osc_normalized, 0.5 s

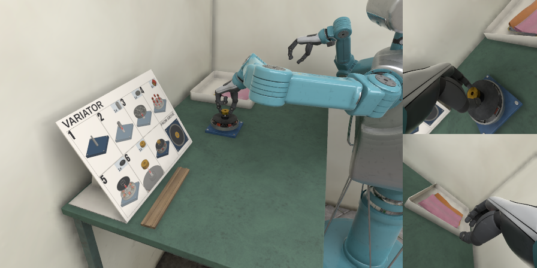R 533 -170 204, 34 5 -94, 93 15 35, 24, tips 15 27 124, 21 66 125, 4 66 125. L 590 270 82, 0 1 -100, -97 -23 0, 15, tips 16 -26 124, 16 -66 125, 6 -45 63. Base. Camera -22 1084 565, 58 -64 -50, -74 -67 0

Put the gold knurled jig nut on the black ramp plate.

[0.000, 0.000, 0.000, 0.000, 0.000, 0.000, 0.49, 0.000, 0.000, 0.000, 0.000, 0.000, 0.000, 0.000, 0.000, 0.000, 0.002, 0.001, -0.029, 0.000, 0.000, 0.000, 0.99, -0.007, -0.001, 0.000, 0.000, 0.000, 0.000, 0.000, 0.000, 0.000, 0.000, 0.000, 0.000]
